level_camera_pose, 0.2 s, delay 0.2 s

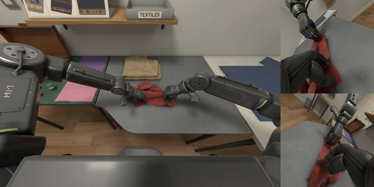R 161 473 289, 0 100 0, -97 0 23, 0, tips 13 36 102, 18 47 104, 4 47 104, -11 44 102, -23 46 92. L -7 515 295, 0 100 0, -98 0 -21, 35, tips 13 -16 104, 18 -63 105, 4 -63 105, -11 -64 102, -23 -66 92. Base. Head 0 54. Camera 535, 0 81 58, 100 0 0
R540618322500600500403500523000t500500500i500500500m500500500r500500500l500500500 L498629324500600500402500479035t500500500i500500500m500500500r500500500l500500500 B500500500 E500500

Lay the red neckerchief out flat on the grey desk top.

Rt501513494i499493498m500495498l500501500 L498631324500600500402500479035
